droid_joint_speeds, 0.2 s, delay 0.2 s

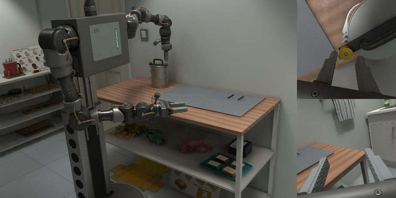R joints -1 -5 -46 91 9 -4 -4, 476 137 932, 80 61 0, 61 -80 0, 64. L joints 70 122 -97 71 -70 18 84, -7 811 1022, 0 0 -100, -68 74 0, 33. Torso joints 829. Base. Camera 1097 -1075 1438, -54 78 -32, 83 55 -7

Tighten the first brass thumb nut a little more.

[0.00, 0.00, 0.00, 0.00, 0.00, 0.00, 0.00, 0.42, 0.03, -0.01, -0.05, 0.00, 0.03, -0.01, 0.01, 0.70, 0.000, 0.000, 0.000, 0.00]
